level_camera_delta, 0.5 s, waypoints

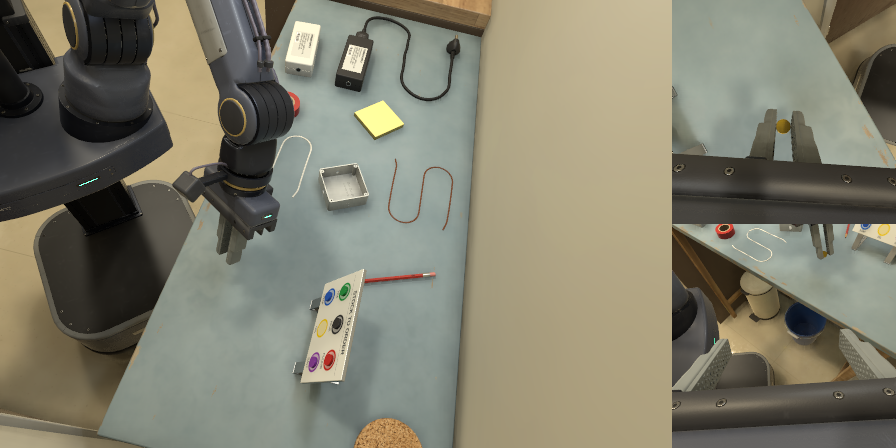R -391 454 227, 67 64 38, 49 1 -87, 110. L -95 580 276, -19 90 -38, -68 16 72, 14. Camera 656, 10 86 49, 99 -11 0

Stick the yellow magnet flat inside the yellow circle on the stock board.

R500500500500500500500 L566486430530571439497
